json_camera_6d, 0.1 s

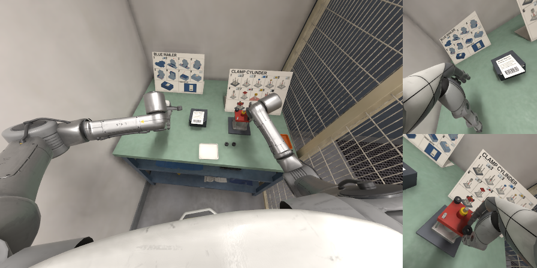R 299 -105 829, 1 59 81, 5 -81 59, 15, tips 15 28 134, 17 72 135, 7 47 73, -10 43 64. L -173 -86 732, 0 58 81, 16 80 -57, 104, tips 9 10 133, 25 -112 135, 6 -113 135, -11 -113 131. Base. Camera 756, 0 -58 -82
{"right": {"position": [0.299, -0.105, 0.829], "rotation": [-0.998, -0.036, 0.044, 0.055, -0.809, 0.585], "gripper": 0.015, "thumb": [0.015, 0.028, 0.134], "index": [0.017, 0.072, 0.135], "middle": [0.007, 0.047, 0.073], "ring": [-0.010, 0.043, 0.064]}, "left": {"position": [-0.173, -0.086, 0.732], "rotation": [0.988, -0.127, 0.091, 0.156, 0.804, -0.573], "gripper": 0.104, "thumb": [0.009, 0.010, 0.133], "index": [0.025, -0.112, 0.135], "middle": [0.006, -0.113, 0.135], "ring": [-0.011, -0.113, 0.131]}, "base": [0.000, 0.000, 0.000]}

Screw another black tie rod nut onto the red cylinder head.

{"right": {"position": [0.299, -0.105, 0.828], "rotation": [-0.900, 0.354, -0.255, -0.436, -0.730, 0.526], "gripper": 0.013, "thumb": [0.016, 0.030, 0.134], "index": [0.017, 0.071, 0.135], "middle": [0.006, 0.047, 0.080], "ring": [-0.010, 0.043, 0.071]}, "left": {"position": [-0.173, -0.086, 0.733], "rotation": [0.988, -0.128, 0.091, 0.157, 0.804, -0.574], "gripper": 0.104, "thumb": [0.009, 0.010, 0.133], "index": [0.025, -0.112, 0.135], "middle": [0.006, -0.113, 0.135], "ring": [-0.011, -0.113, 0.131]}, "base": [0.000, 0.000, 0.000]}
